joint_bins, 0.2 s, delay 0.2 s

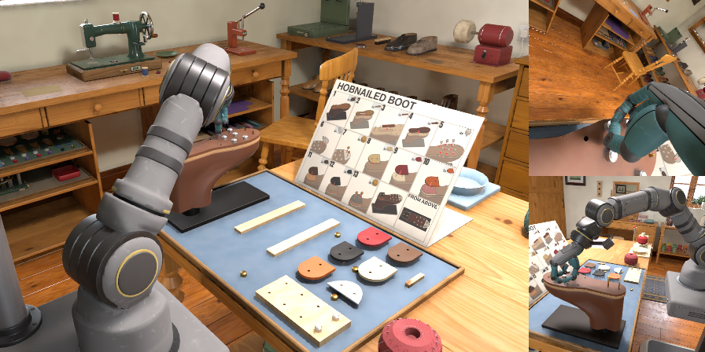R joints -9 39 45 74 -35 41 13, 501 378 184, 0 1 -100, 71 70 1, 0, tips 15 34 89, 17 42 90, 6 37 55. Torso joints 501. Base. Camera -140 -553 609, 58 69 -43, 76 -64 -1

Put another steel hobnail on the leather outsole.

172 104 150 165 153 116 103 38 128 121 128 127 137 128 128 128 131 128 128 128 128
